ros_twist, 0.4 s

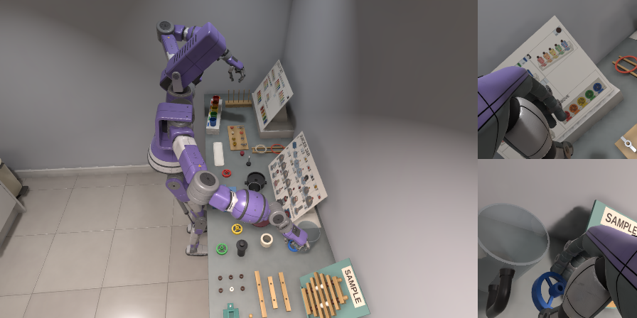R 464 -572 985, 0 -1 -100, 91 -42 1, 45, tips 15 17 124, 24 76 125, 6 77 125, -10 43 56. L 292 390 1193, 0 0 -100, -98 17 0, 26, tips 15 -26 124, 23 -68 125, 6 -67 125, -10 -40 66. Base. Camera 138 -1104 2070, 9 69 -72, 100 -9 4

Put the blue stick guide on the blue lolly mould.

right_twist: {linear: {x: -0.047, y: 0.149, z: 0.152}, angular: {x: -0.02, y: 0.00, z: 0.26}}
right_gripper: {position: 0.030}
right_thumb: {thumb_x: 0.000, thumb_y: 0.000, thumb_z: 0.000}
right_index: {index_x: 0.000, index_y: 0.000, index_z: 0.000}
right_middle: {middle_x: 0.000, middle_y: 0.000, middle_z: 0.000}
right_ring: {ring_x: 0.000, ring_y: 0.000, ring_z: 0.000}
left_twist: {linear: {x: 0.000, y: 0.000, z: 0.000}, angular: {x: 0.00, y: 0.00, z: 0.00}}
left_gripper: {position: 0.026}
left_thumb: {thumb_x: 0.000, thumb_y: 0.000, thumb_z: 0.000}
left_index: {index_x: 0.000, index_y: 0.000, index_z: 0.000}
left_middle: {middle_x: 0.000, middle_y: 0.000, middle_z: 0.000}
left_ring: {ring_x: 0.000, ring_y: 0.000, ring_z: 0.000}
cmd_vel: {linear: {x: 0.000, y: 0.000}, angular: {z: 0.000}}
